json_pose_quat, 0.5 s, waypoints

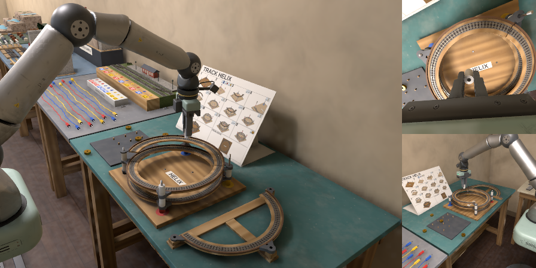R 634 -8 172, -1 0 -100, -26 -97 0, 16. Base. Camera 37 -886 691, 53 72 -45, 81 -59 3
{"arm": {"position": [0.634, -0.008, 0.172], "rotation": [0.000, -0.991, 0.130, 0.004], "gripper": 0.016}, "base": [0.000, 0.000, 0.000]}

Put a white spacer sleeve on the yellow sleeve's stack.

{"arm": {"position": [0.702, -0.154, 0.179], "rotation": [0.000, -0.991, 0.131, 0.002], "gripper": 0.000}}
